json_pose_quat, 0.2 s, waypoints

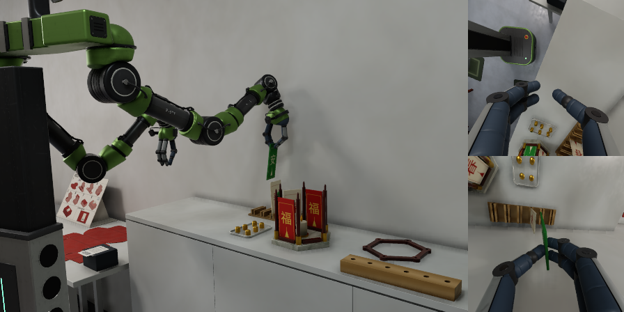R 710 -480 302, 12 20 -97, 8 97 21, 0, tips 0 -8 145, 12 8 146, -12 7 147. L 522 -92 249, -9 2 -100, 100 1 -9, 19, tips 0 19 145, 12 -18 147, -12 -18 146. Base. Camera -938 -1103 509, 89 43 -14, 43 -90 -3
{"right": {"position": [0.710, -0.480, 0.302], "rotation": [0.054, 0.047, 0.992, 0.105], "gripper": 0.000, "thumb": [0.000, -0.008, 0.145], "index": [0.012, 0.008, 0.146], "middle": [-0.012, 0.007, 0.147]}, "left": {"position": [0.522, -0.092, 0.249], "rotation": [0.041, -0.703, -0.709, 0.025], "gripper": 0.019, "thumb": [0.000, 0.019, 0.145], "index": [0.012, -0.018, 0.147], "middle": [-0.012, -0.018, 0.146]}, "base": [0.000, 0.000, 0.000]}

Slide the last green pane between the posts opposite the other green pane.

{"right": {"position": [0.667, -0.615, 0.346], "rotation": [0.108, 0.106, 0.938, 0.313], "thumb": [0.000, 0.006, 0.137], "index": [0.012, -0.005, 0.140], "middle": [-0.012, -0.007, 0.140]}, "left": {"rotation": [0.039, -0.703, -0.710, 0.022], "index": [0.012, -0.018, 0.146]}}
